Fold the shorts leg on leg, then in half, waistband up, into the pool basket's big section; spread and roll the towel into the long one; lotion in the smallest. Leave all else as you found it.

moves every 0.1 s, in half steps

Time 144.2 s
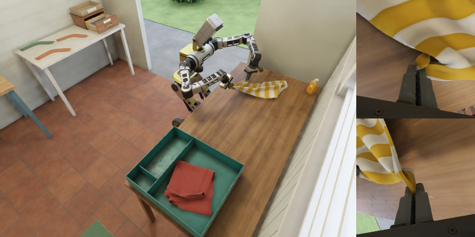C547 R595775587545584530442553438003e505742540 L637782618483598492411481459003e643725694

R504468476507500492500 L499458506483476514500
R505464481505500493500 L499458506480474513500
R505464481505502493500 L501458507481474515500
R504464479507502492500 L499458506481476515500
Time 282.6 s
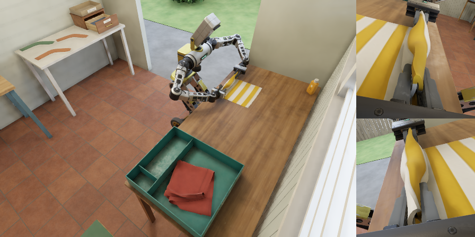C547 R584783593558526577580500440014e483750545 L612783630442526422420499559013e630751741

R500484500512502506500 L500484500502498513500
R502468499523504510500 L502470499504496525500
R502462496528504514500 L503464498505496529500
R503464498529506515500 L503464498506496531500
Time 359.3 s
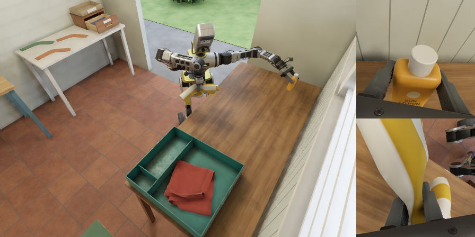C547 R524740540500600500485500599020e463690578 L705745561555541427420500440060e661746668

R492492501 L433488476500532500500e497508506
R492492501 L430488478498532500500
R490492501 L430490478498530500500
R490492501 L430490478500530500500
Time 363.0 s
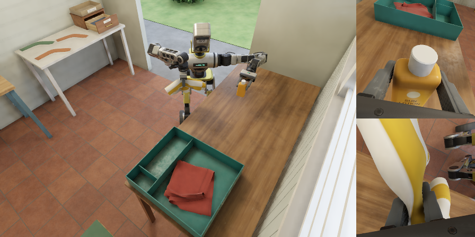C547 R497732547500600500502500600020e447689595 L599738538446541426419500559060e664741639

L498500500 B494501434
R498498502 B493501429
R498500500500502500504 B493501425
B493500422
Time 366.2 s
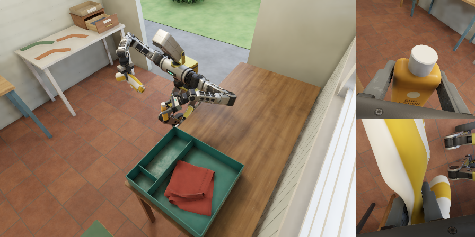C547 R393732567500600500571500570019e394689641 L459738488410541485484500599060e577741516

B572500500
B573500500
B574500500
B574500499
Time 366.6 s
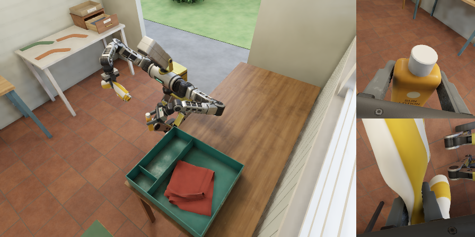C547 R370732544500600500572500570019e371689618 L436738466410541485484500599060e554741493

B573500499
B571500500
B569500500
B567500500
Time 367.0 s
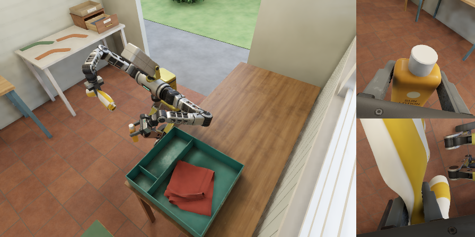C547 R350732526500600500572500570019e349689597 L417738447410541485484500599060e531741472

B564500499
B561500499
B557500500
B552500500
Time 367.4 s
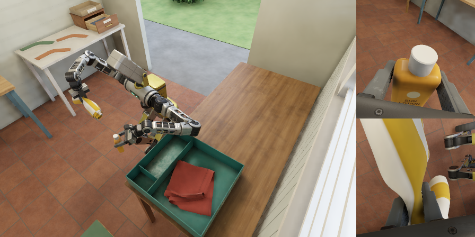C547 R329732505500600500572500570019e330689578 L395738427410541485484500599060e512741453

B547500500
B542500500
B537500500
B531500500
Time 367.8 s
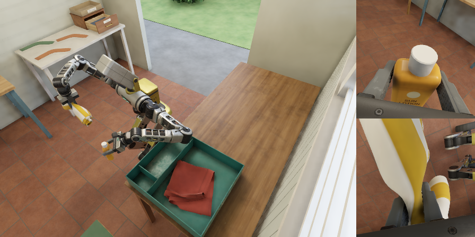C547 R316732493500600500572500570019e316689565 L383738414410541485484500599060e499741440

B525500500
B518500500
B512500499
hold
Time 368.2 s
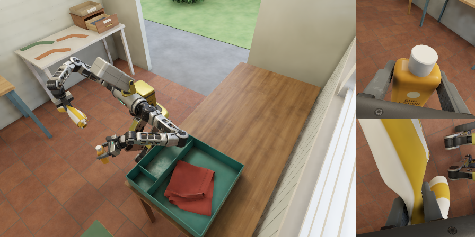C547 R311732488500600500572500570019e310689559 L377738409410541485484500599060e493741434

B501500502
B500500508
B502500514
B503500520
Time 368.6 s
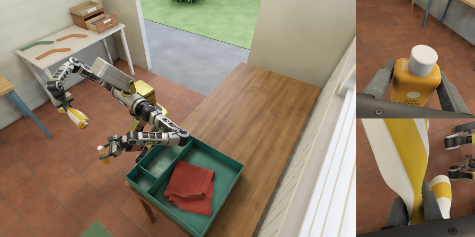C547 R312732485500600500570500572019e309689557 L381738408410541483481500598060e494741435

B503500526
B503500533
B503500538
R502500499 L502500499 B504500544
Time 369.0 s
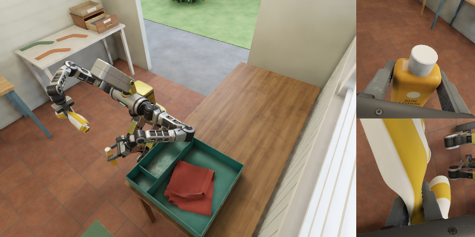C547 R317732474500600500563500578019e307689547 L393738405413541474471500596060e503741443

B505500549
R502498499500498500500 B506500554
B506501559
L501498502 B506501563
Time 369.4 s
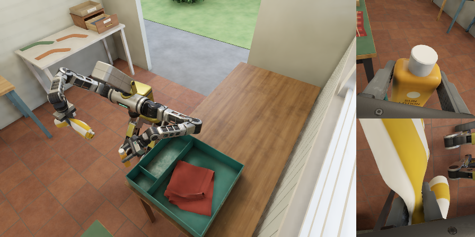C547 R327732458500600500548500587019e305689528 L414738402418541459455500590060e515741457

L503498501 B506500567
R500500500 B506500571
R500500500498496501500 B507501575
B507501578
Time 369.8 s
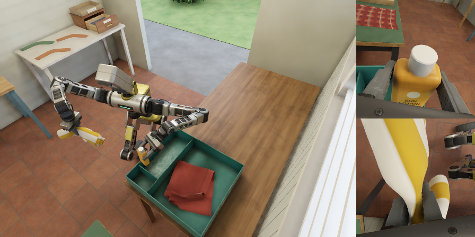C547 R344732439500600500528500596019e307689504 L441738404429541443437500578060e527742479

B507500580
B507500582
B508501584
B508501585
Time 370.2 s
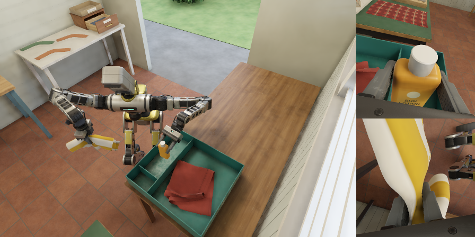C547 R368732423500600500503500600019e316689477 L470738413445541427420500560060e535742507

B508501585
B508500585
B508500585
L500500500 B508501585
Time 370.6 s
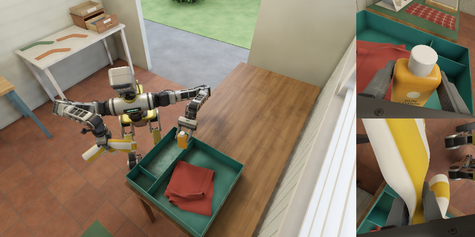C547 R392732414500600500480500598019e332689452 L494738427463541416408500540060e536742537

B508501584
B508501582
R500500500501498498500 B507500580
B507500577
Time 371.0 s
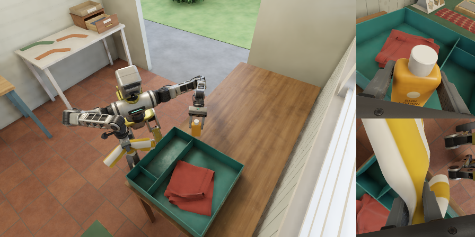C547 R421732411500600500457500590019e353689433 L516738449485541410401500516060e530742566

B507500574
B507501571
B506501567
B506500563
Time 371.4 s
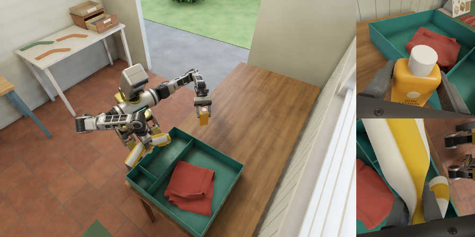C547 R445732414500600500438500579019e374689421 L530738472505541409400500495060e519742588

R497500500 B505500559
B505500554
B505500548
B504500543
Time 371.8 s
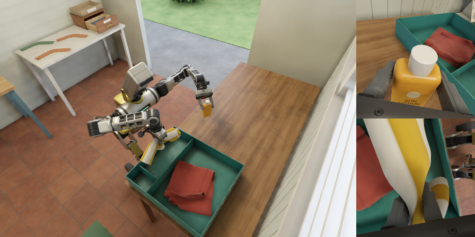C547 R465732420500600500425500566019e392689414 L538738492521541411403500477060e507742604

B503500538
L499498498 B503500532
R499498498 B503500526
B502500519
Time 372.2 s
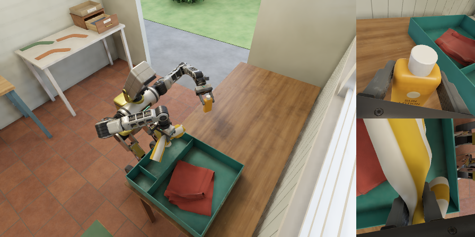C547 R474732425500600500419500559019e403689412 L541738503529541413405500468060e499741612

B501500513
L499500498 B500500507
hold
hold
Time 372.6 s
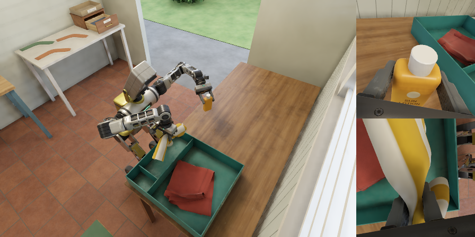C547 R476732426501600500418500558019e406689412 L541738505531541414406500467060e496741614

hold
hold
hold
hold
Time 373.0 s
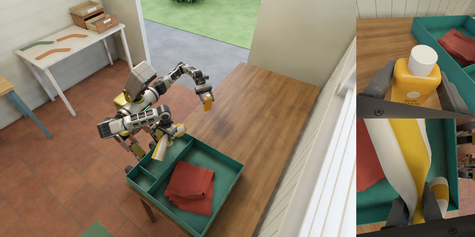C547 R476732426501600500418500558019e405689412 L541738505531541414406500467060e497741614

hold
hold
hold
hold
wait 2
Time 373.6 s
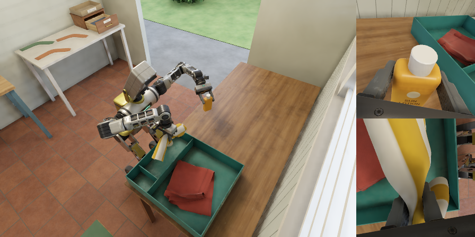C547 R476732426501600500418500558019e405689412 L541738505531541414406500467060e497741614

hold
hold
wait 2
R512506489498500501500
R524510478497504502500
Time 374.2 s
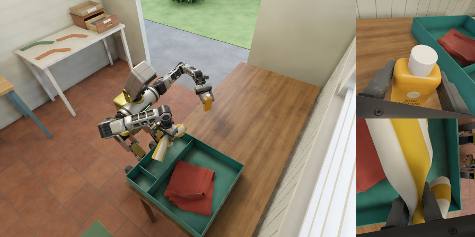C547 R476732425500600500419500558019e406689412 L541738505531541414406500467060e497741614

R529514472497506502500
R527514473497504502500
R527514473495504503500
R527512473494504502500
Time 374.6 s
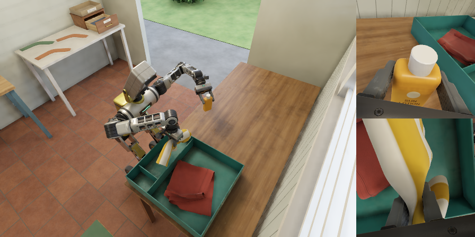C547 R483735419498600497421500562019e413691413 L541738505531541414406500466060e497741614

R529512475496506501500
R527512473497506502500
R527514473495506503500
R529514475494506502500
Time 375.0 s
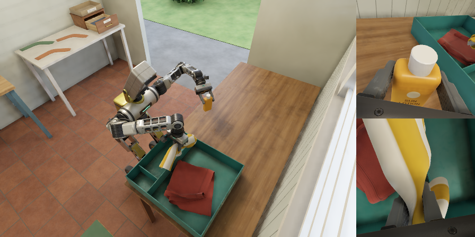C547 R489738413495600494425500566019e420693414 L541738505531541414406500466060e497741614

R528514477496504501500
R525514480498504501500
R523514481498506501500
R525514480496506501500
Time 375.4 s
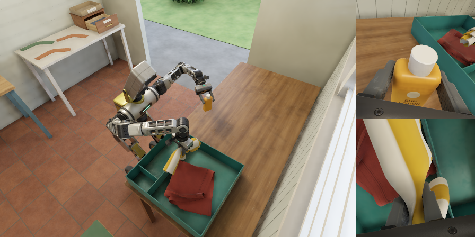C547 R495742408494599492427501568019e426696416 L541738505531541414406500466060e497741614

R526514481496504501500
R523518484497504502500
R515524490
R507530495
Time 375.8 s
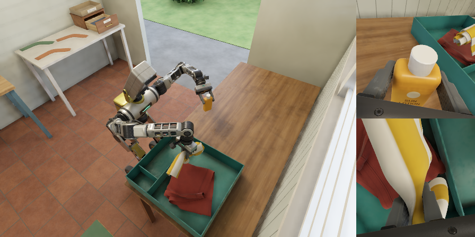C547 R499745405492599490428501570019e432700417 L541738505531541414406500466060e497741614

R500534497499502498500
R500534497
R502520499
R500506500500502500500
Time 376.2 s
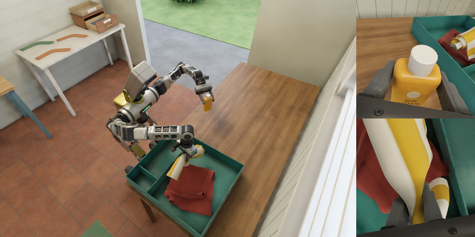C547 R499752405493599490429502570019e431701415 L541738505531541414406500467060e497741614

hold
hold
R500498500
hold
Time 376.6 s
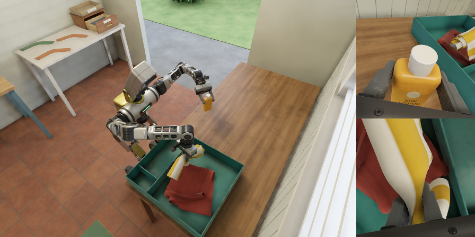C547 R499752405493599490429502571019e431701415 L541738505531541414406500467060e497741614

hold
R500496500
hold
hold
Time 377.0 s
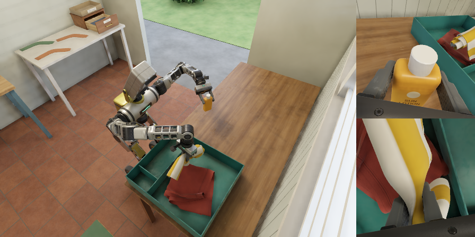C547 R499751405493599490429502571019e431701415 L541738505531541414406500467060e497741614

hold
hold
hold
hold
hold
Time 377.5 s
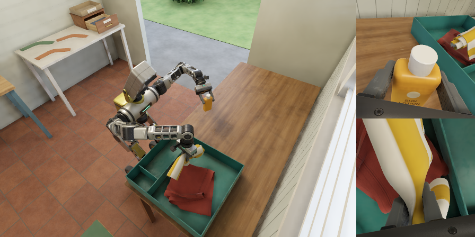C547 R499751405493599490429502571019e431701415 L541738505531541414406500467060e497741614

hold
R493510505503500498500
R487518509505500497500
R485522510505500497500
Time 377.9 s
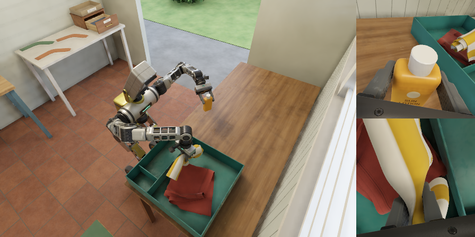C547 R498754406494599492429501570019e429701414 L541738505531541414406500467060e497741614

R485520513505498497500
R482512516
R477504516
R477500516
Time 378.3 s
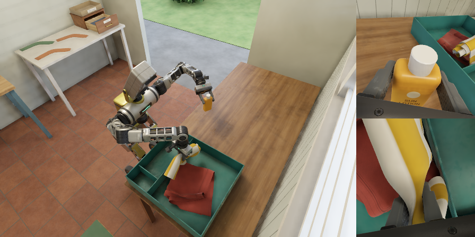C547 R493757410496600494428501570019e424700411 L541738505531541414406500467060e497741614

R477498516
R477498516e479486498
R478500518e479488498
R477498516e479488498
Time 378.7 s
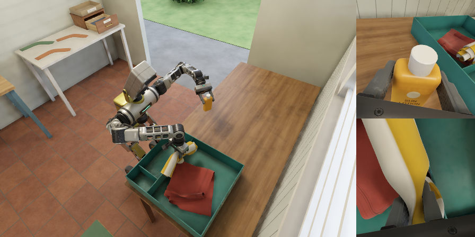C547 R489757413496600494428501570019e420698410 L541738505531541414406500467060e497741614

R477496516
R477496516
R480498517
R479496515
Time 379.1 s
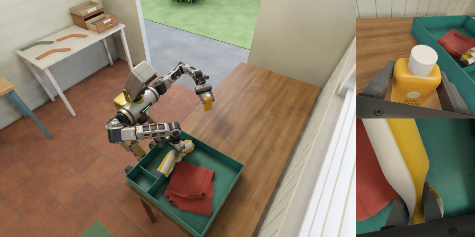C547 R484756417496600494428501570019e416696409 L541738505531541414406500467060e497741614

R477496516
R479500515
R482506516
R482510516
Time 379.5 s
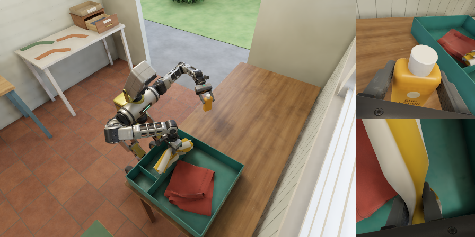C547 R480757420496600494428501570019e412695408 L541738505531541414406500467060e497741614

R479510515
R479508515
R480508514
R484516512
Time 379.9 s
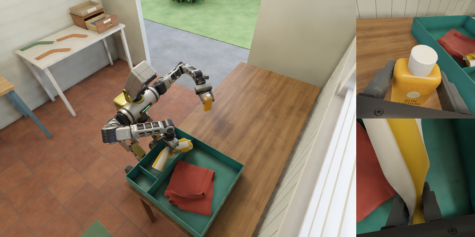C547 R476758423496600494428501570019e409694408 L541738505531541414406500467060e497741614

R487522509
R489526508
R490526507
R493524505503500500500
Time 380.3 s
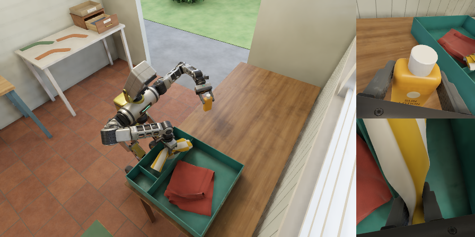C547 R473764425496600494428501570019e408695406 L541738505531541414406500467060e497741614

R495522503
R497522502503502500500
R497522502504502502500
R497522502504500502500
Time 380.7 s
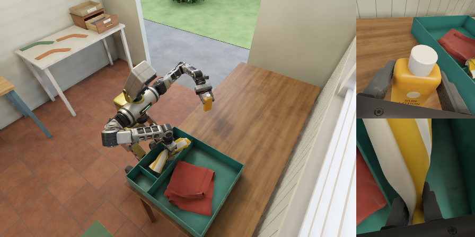C547 R472769425495600496429499570019e409697405 L541738505531541414406500467060e497741614

R498520501504500502500
R498512501
R500504500
hold
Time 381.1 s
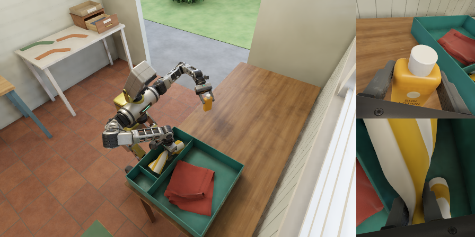C547 R472771426494600498428497570019e409699404 L541738505531541414406500467060e497741614

hold
hold
hold
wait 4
R493504505500500497500
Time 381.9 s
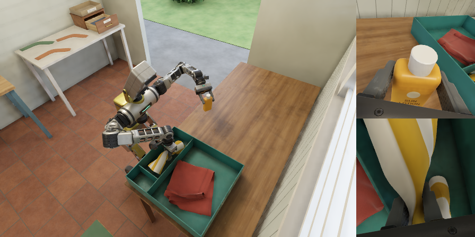C547 R472772426494600498428497570019e409699404 L541738505531541414406500467060e497741614

R489508508
R487510509500500497500
R490510510500500497500
R488510511500500497500
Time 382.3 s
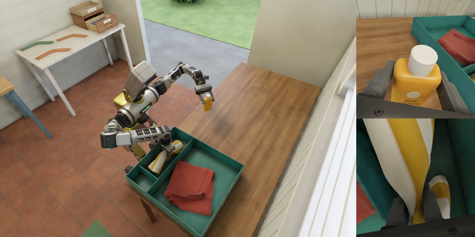C547 R470773427497600498428499570019e407699404 L541738505531541414406500467060e497741614

R487510509500500497500
R489512508
R490514507503500500500
R490516507504498502500
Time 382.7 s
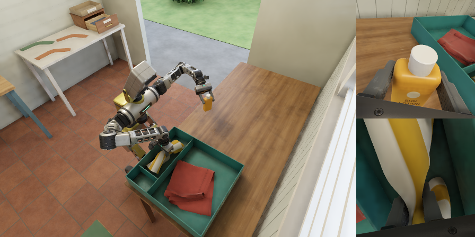C547 R467777429498600499428499569019e406699403 L541738505531541414406500467060e497741614

R490516507505498504500
R490514507505500504500
R492514506505500504500e499502498
R492516506508498504500
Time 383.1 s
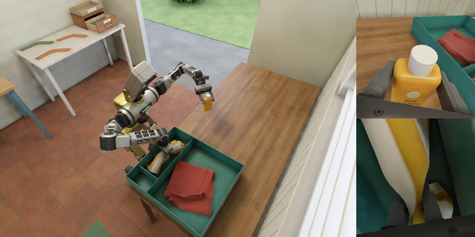C547 R465780431495600502427495568019e406701402 L541738505531541414406500467060e497741614

R495518506509496506500
R495518503510498507500
R495518503511498509500
R498516501511498509500
